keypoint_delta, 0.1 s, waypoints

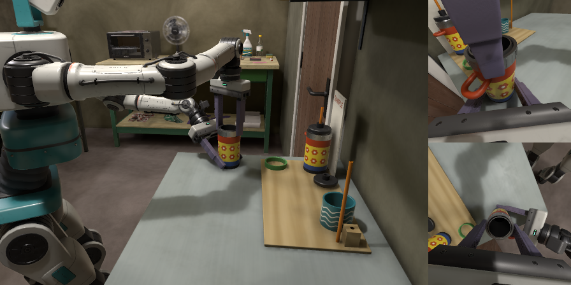R 47 356 986, 0 100 0, -74 -1 68, 75. L 51 471 982, 57 58 -59, -72 0 -69, 73. Camera 489, 0 38 93, 100 1 0

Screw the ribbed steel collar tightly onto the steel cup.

R500500501464500481535500520 L500500500504500504495501496
